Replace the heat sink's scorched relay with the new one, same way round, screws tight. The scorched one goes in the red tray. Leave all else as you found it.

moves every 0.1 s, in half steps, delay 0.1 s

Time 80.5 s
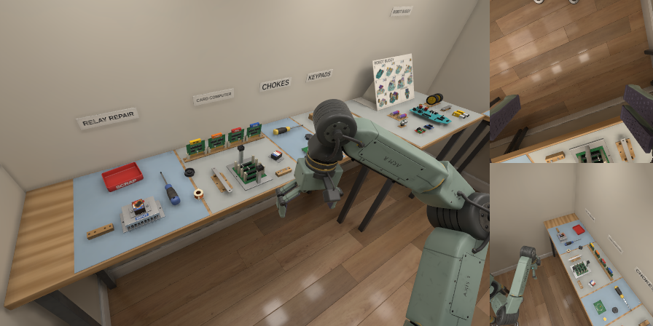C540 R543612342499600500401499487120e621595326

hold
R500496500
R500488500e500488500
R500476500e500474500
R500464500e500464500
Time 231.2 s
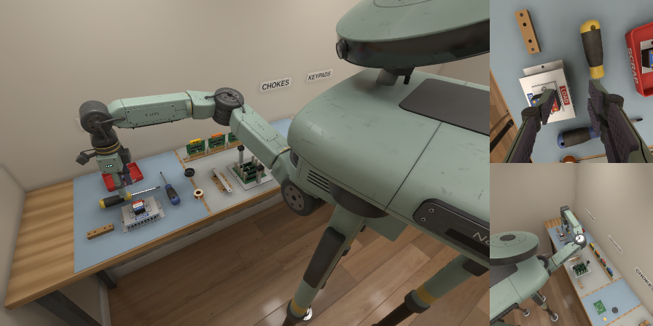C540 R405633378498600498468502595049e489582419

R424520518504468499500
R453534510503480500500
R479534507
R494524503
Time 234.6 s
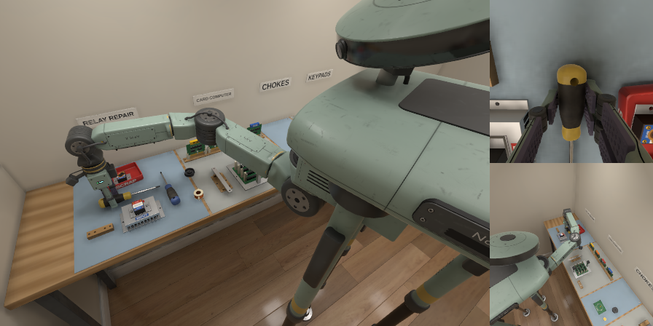C540 R389653382500600500450500586032e476594409

R500436500
R500430500
R500430500
R501450499
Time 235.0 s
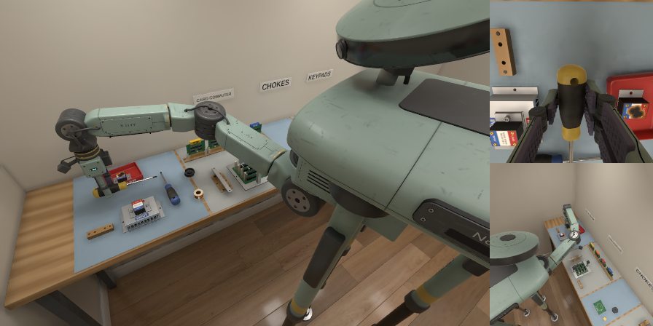C540 R389639382499600500450500586032e476588407

R500468500
R500484500
hold
hold
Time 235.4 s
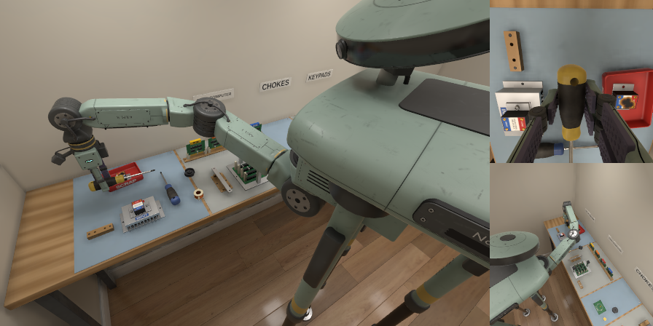C540 R389633382500600500449500586032e476584406

hold
R497496500504510501500
R492490500510524507500
R484480499517544514500
R480472500521560521500
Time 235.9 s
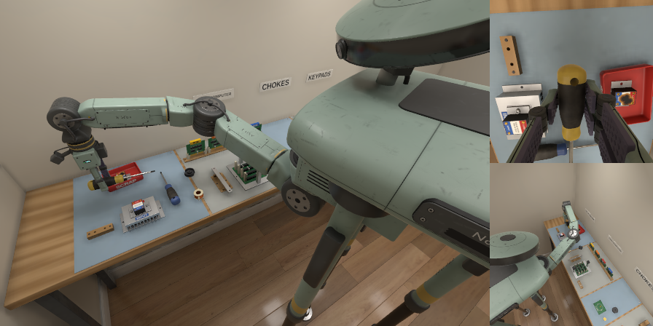C540 R389632382497600503457496590032e476583405

R477466497523570528500
R476464499522574532500
R476464499519574538500
R476464499517574542500e494480477
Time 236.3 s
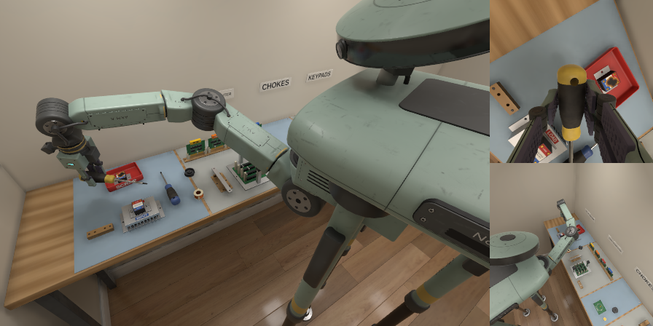C540 R384625382485596524509477597032e476575401

R475464497513572547500e488500480
R475466497510568549500e488500480
R479474499510560549500
R480486497508552547500
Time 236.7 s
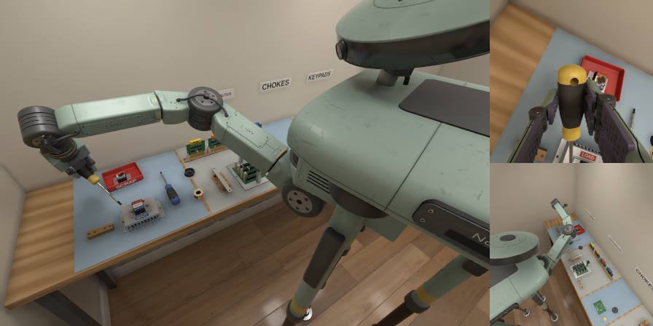C540 R378618382473585545565482574032e474573396

R487514499505536535500
R494538497503518520500
R499542499500508508500
R500530497
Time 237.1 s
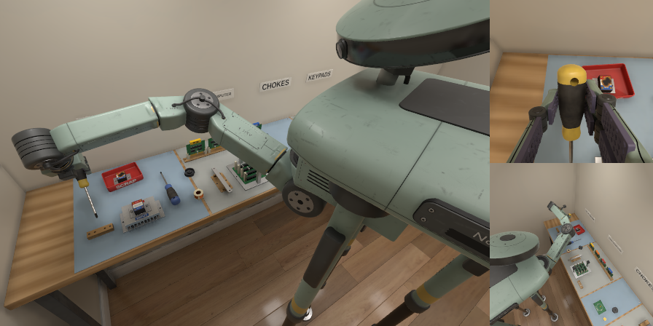C540 R375620381466574558586499551032e472574394

R500516500
hold
hold
hold
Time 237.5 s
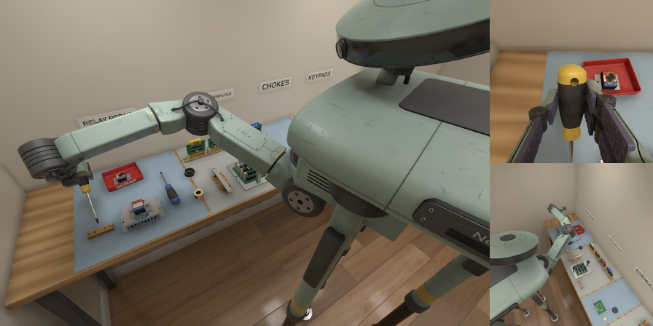C540 R375624381466574558586500551032e472576395

R501504499
R501510499
R503518497
R504522493
R506516489497500500500
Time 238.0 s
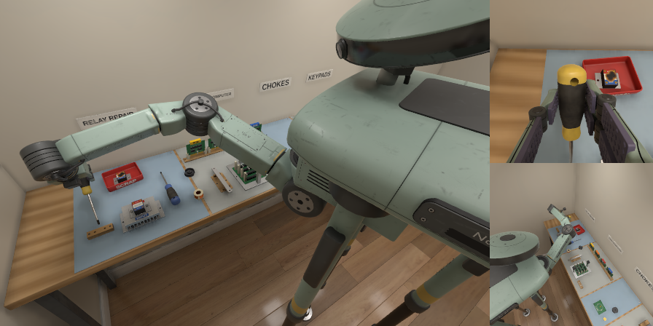C540 R376626380466574558586500551032e472577395

R508506486494500497500
R513492481490500493500
R515482473481500487500
R522472460469498481500
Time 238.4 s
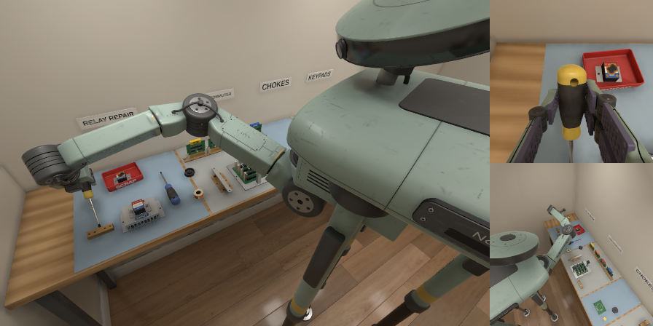C540 R377628378467576556587501550032e472577395

R528466452462500476500
R532466447457500475500
R533472440454500475500
R533480440456500474500
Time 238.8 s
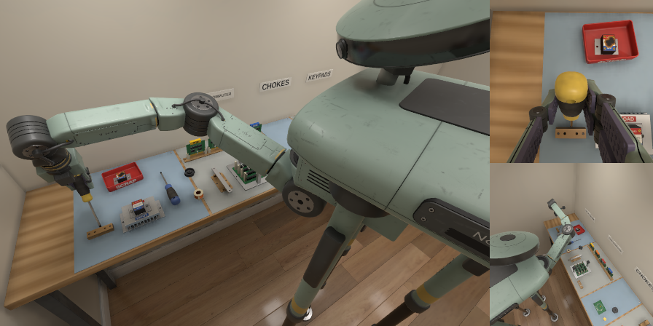C540 R383621368480592533586500551031e471576394

R532486445460500475500
R525490454467500482500
R517492472479500487500
R508494486487500493500
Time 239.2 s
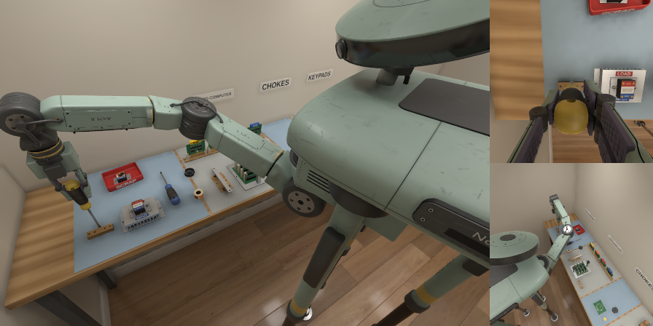C540 R389617357496600506586500551031e470579393

R503492494493500496500
R501482499
R500468500
R500454500
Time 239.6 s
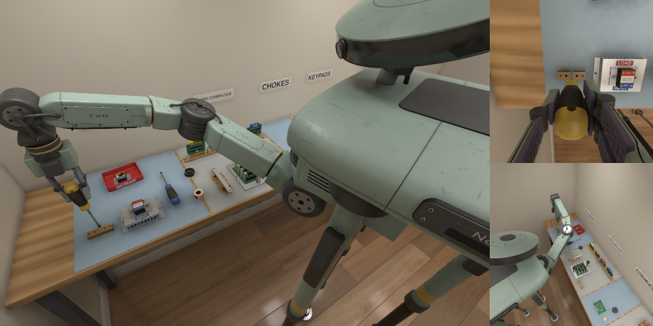C540 R391615355500600500586500551031e469579392

R501446499
R501456499
R501470499
R501486499
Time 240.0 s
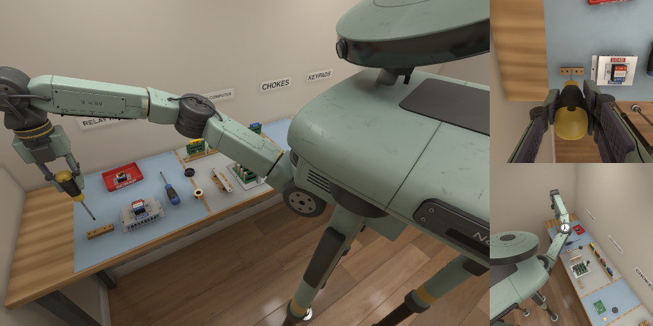C540 R391605354500600499586500551030e469574388

hold
hold
hold
hold
R500498500501484501500
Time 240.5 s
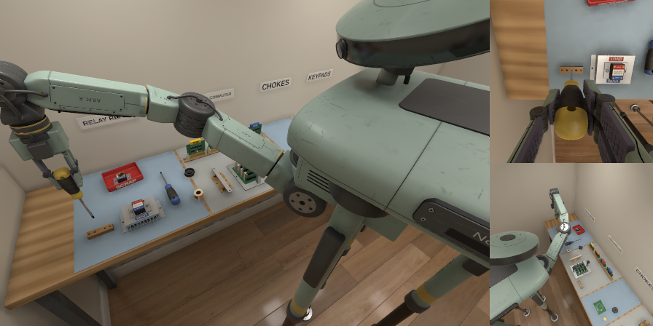C540 R391603354500600499586500551030e469573387

R500498500501464501500
R500494500500438500500
R501494501501412499500
R504492501501396499500
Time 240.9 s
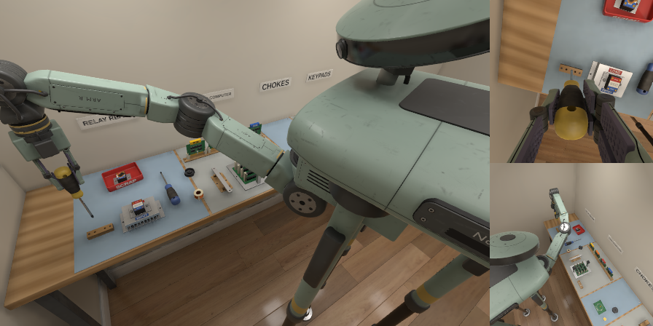C540 R391602354500600500563500578030e469573387

R509492503500390500500
R518494510500390500500
R528498517500392500500
R536498521500390497500
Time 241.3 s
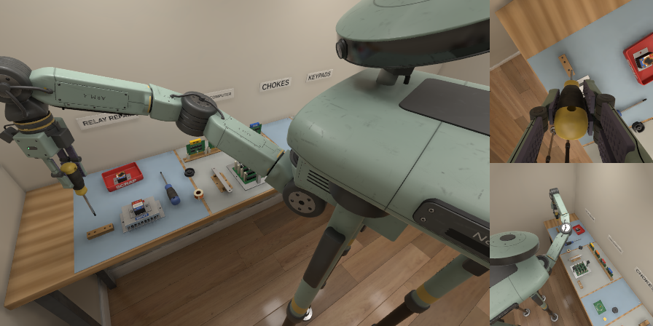C540 R394601356499600500486499599030e470573390

R540500522500388497500e524500544
R543500522500386497500e530498546
R543500522500390497500e526506542
R540500522499392499500e533494541
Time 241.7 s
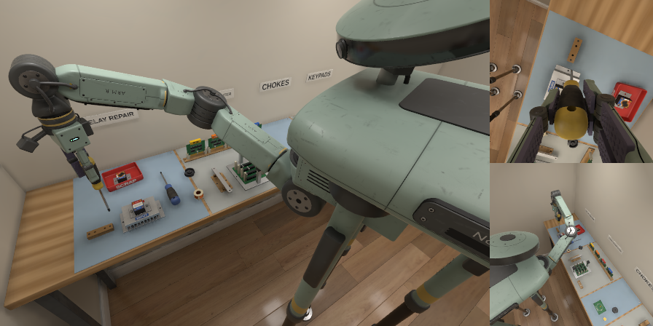C540 R403601361499600500416499555030e476574400

R541500524499388499500e536492541
R538500521501386499500e526504534
R531504517501388499500e524498527
R518510510500388497500e516502518
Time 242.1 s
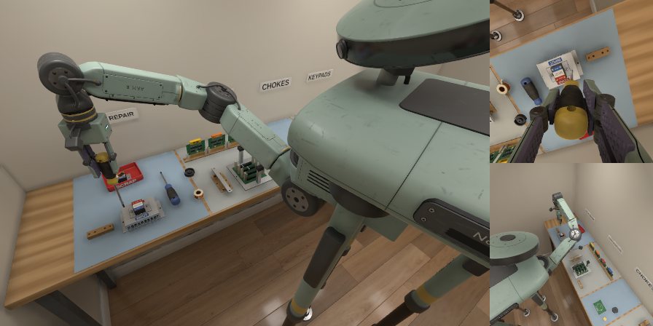C540 R411602365499600500404499472030e483574409

R509512506501392499500e507502510
R501516501501394499500e506502506
R500516500500402500500e499510504
R499510499500428500500e497512503
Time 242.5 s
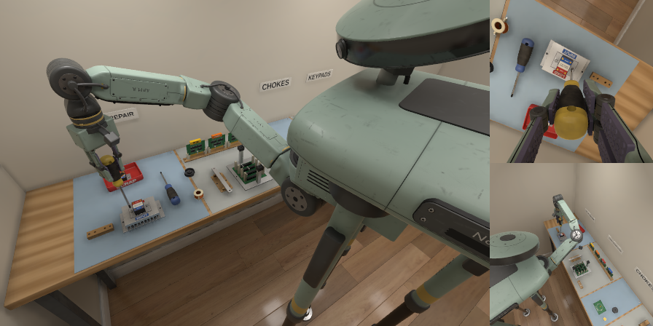C540 R413605366500600500454500411030e485574411

R497506500500454500500
R499502499500476500500
R500500500
hold
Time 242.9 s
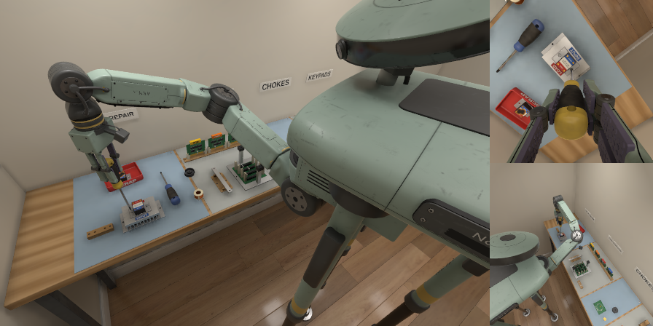C540 R413606366499600500483500401030e485576412

hold
R500504500
R499510501
R499512501
R500512500500508500500
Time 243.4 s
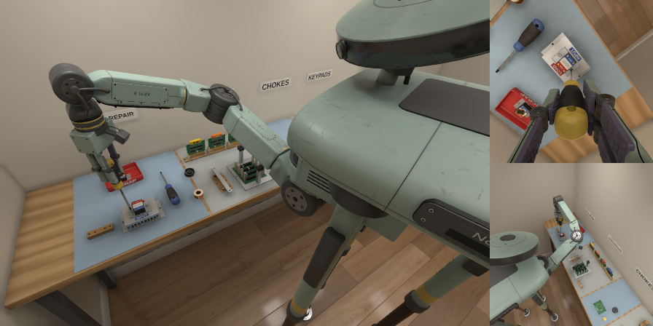C540 R413607366499600500483500401030e485576412

R501508501500548500500
R501506501500588500500
R501506501500608500500
R503504500500612500500
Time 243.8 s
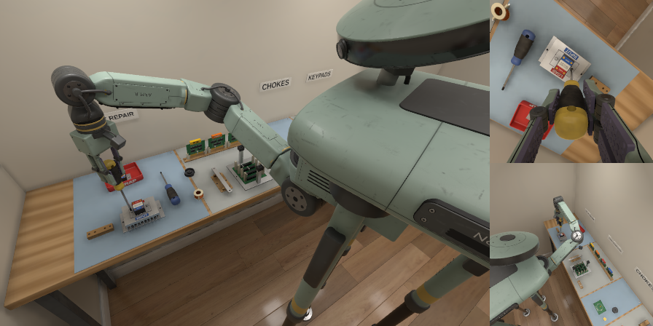C540 R413608367499600500450499413030e486575413

R503504500500612500500
R501504499500616500500
R501504499500612500500
R501504499500614500500
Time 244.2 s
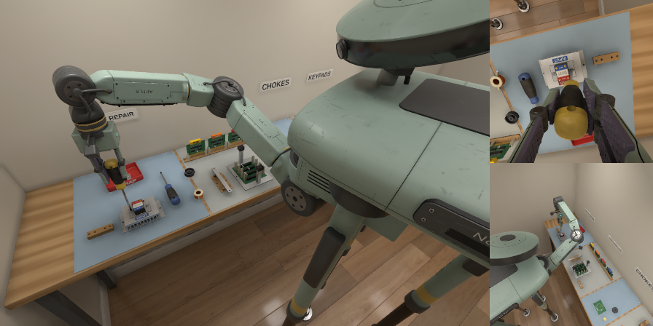C540 R414608367499600500402499480030e488570412

R500504500500612500500
R500504500500612500500e503496500
R500504497500614500500e501502501
R500504497501614501500e497508503
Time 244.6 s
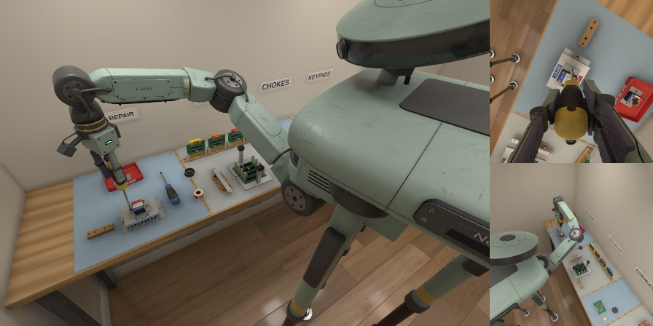C540 R414608366500600500421500561030e490566411

R500504497501612501500
R499504499500614500500e499504501
R497504500499612501500
R497504500500614500500e497504500
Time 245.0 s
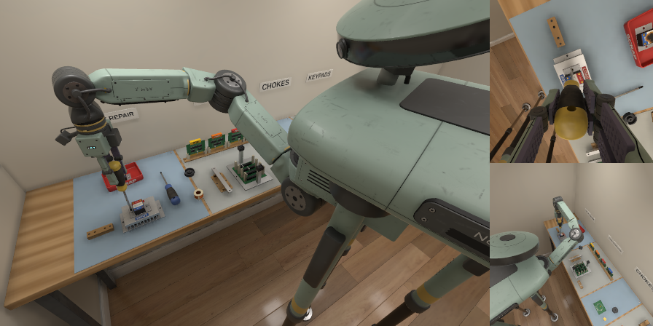C540 R414608366500600500494500600030e489567411

R497504500501614501500e497506500
R497504500501614501500
R497504500501612501500e500502500
R497504500501614501500
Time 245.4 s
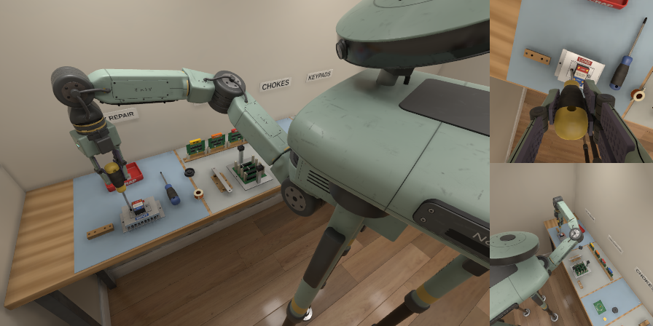C540 R413608365500600499572500570030e489566411

R496504501500614500500e497504500
R497504503500606500500e497506503
R499504501501566501500
hold
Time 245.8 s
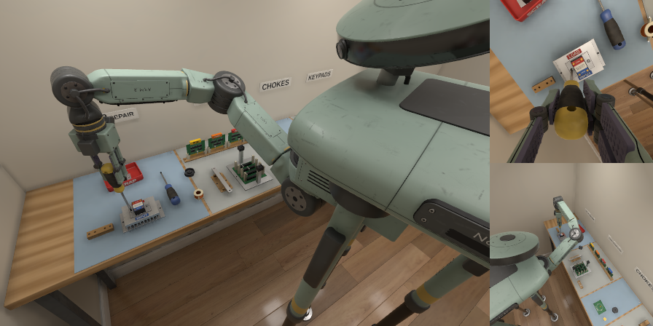C540 R413608366500600499600500493030e489567411

hold
hold
R499496501
R499488501501492499500
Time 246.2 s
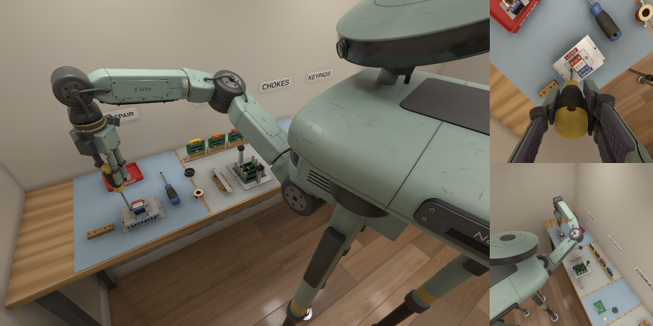C540 R413608366500600499599500483030e489566411

R500488500503452500500
R503494497501410501500
R503498500500392500500
R503500500499388499500
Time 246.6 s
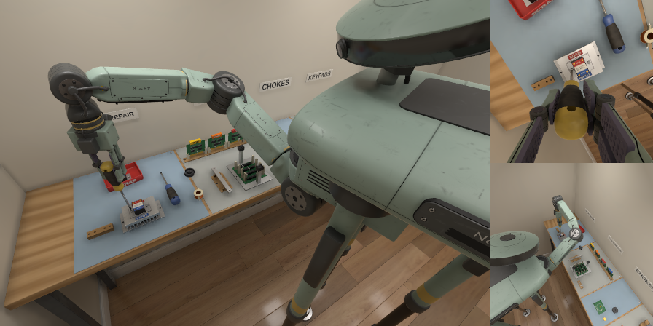C540 R413606365499600501598501519030e488567411

R501500499500388500500
R501500499501388499500e489528503
R501500501501386499500
R501502501501388499500
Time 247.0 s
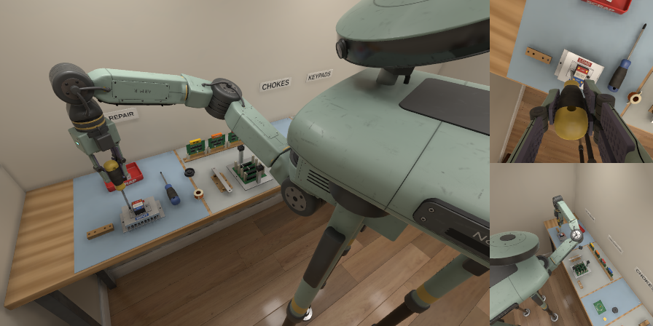C540 R414606366499600500551500586030e486573412

R501500501500386500500e501500501
R501500501500388500500
R501500501500390500500
R500500503500388497500e503494500
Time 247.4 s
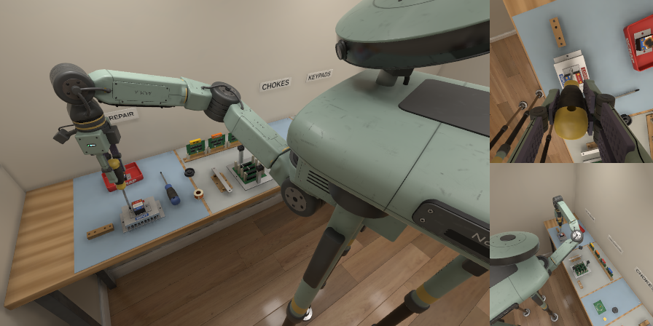C540 R414606366499600500468500595030e486575413

R499500501501386499500
R499498501500386500500e500502500
R499502501500388500500e503494500
R499500501500388500500
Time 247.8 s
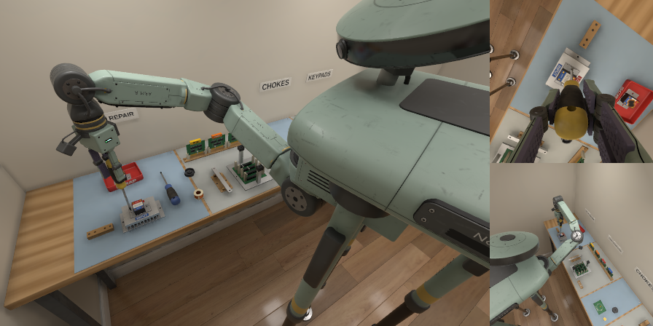C540 R414607366500600500407500538030e485576413

R500498500501386499500
R499500501501388499500e500496497
R497500500500388500500
R499500501500388500500e500500500
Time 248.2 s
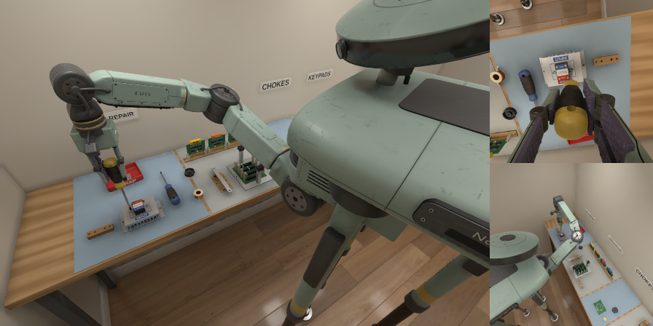C540 R413607366500600500411500455030e485576412

R499502499501390499500e500494497
R499500499501396499500
R499506499500432500500
R499512501500486500500
